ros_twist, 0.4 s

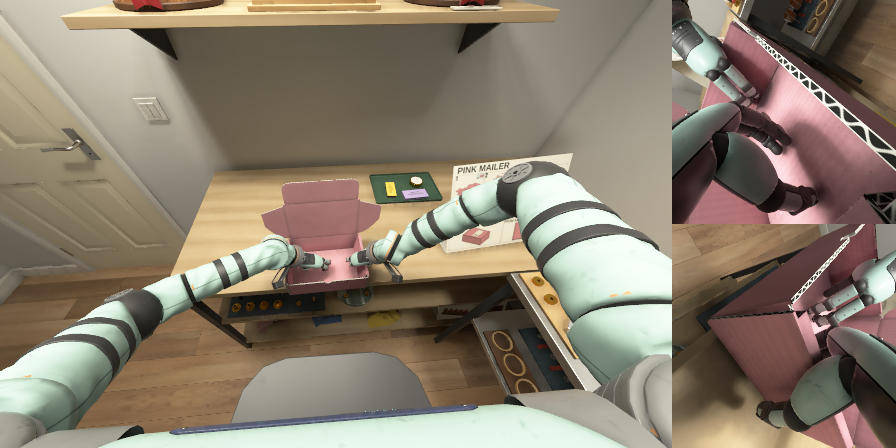R 448 -115 29, 42 -22 -88, 6 98 -21, 29, tips 12 19 104, 18 61 105, 4 61 105. L 440 41 16, 28 2 -96, -5 100 0, 46, tips 12 -10 104, 18 -68 105, 3 -69 105. Base. Head -4 49. Camera 73 -6 678, 64 -4 -77, -6 -100 0

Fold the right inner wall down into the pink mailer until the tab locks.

right_twist: {linear: {x: -0.002, y: -0.002, z: -0.002}, angular: {x: 0.04, y: 0.00, z: 0.02}}
right_gripper: {position: 0.000}
right_thumb: {thumb_x: 0.004, thumb_y: 0.054, thumb_z: -0.024}
right_index: {index_x: -0.002, index_y: -0.049, index_z: -0.021}
right_middle: {middle_x: 0.000, middle_y: -0.033, middle_z: -0.011}
left_twist: {linear: {x: 0.000, y: -0.001, z: 0.000}, angular: {x: 0.00, y: 0.00, z: 0.00}}
left_gripper: {position: 0.048}
left_thumb: {thumb_x: 0.000, thumb_y: 0.000, thumb_z: 0.000}
left_index: {index_x: -0.002, index_y: 0.001, index_z: 0.002}
left_middle: {middle_x: 0.000, middle_y: 0.000, middle_z: 0.000}
cmd_vel: {linear: {x: 0.000, y: 0.000}, angular: {z: 0.000}}
head: {pan: 0.00, tilt: 0.00}
